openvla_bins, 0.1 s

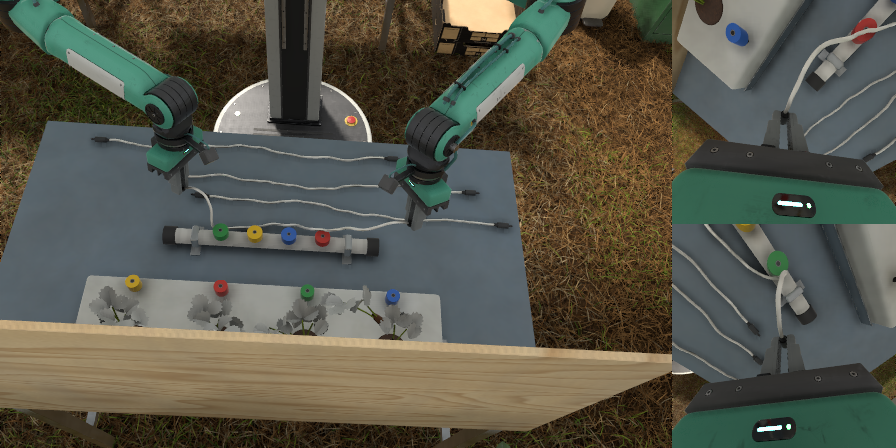R -314 -78 1158, -13 63 76, -45 65 -61, 10. L 150 -7 1113, -5 68 73, -47 -66 59, 11. Base. Camera 1122, 7 -47 -88

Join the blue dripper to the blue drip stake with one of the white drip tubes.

142 127 126 122 139 128 0 128 130 122 122 115 126 0 128 128 128
